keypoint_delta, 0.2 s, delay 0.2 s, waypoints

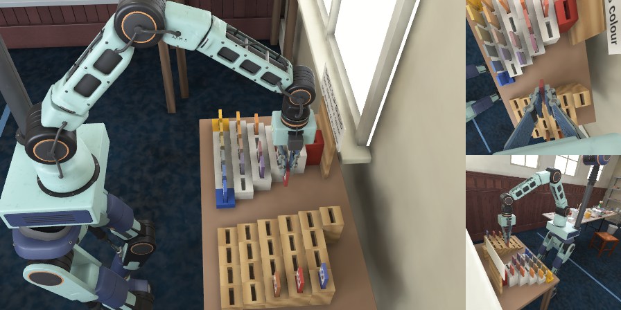R 142 964 745, 0 100 0, 100 0 6, 8. Base. Camera 1153, 0 78 63, 100 0 0

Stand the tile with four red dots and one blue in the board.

R532496598510501499494500498 B500501500
